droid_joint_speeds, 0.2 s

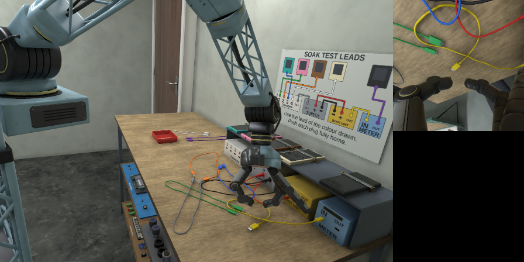R joints 75 59 37 101 -73 54 66, 447 -561 70, -24 -24 -94, 51 -85 9, 24, tips 0 -25 158, 30 125 157, 0 23 160, -30 123 158. Torso joints 621. Base. Camera -139 -821 489, 71 63 -32, 68 -73 7

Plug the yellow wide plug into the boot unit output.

[-0.08, 0.14, -0.03, -0.39, 0.55, 0.33, 0.49, 0.84, 0.000, 0.000, 0.000, 0.000, 0.000, 0.000, 0.000, 0.000, 0.000, 0.000, 0.000, 0.000, -0.001, 0.000, 0.000, 0.00]
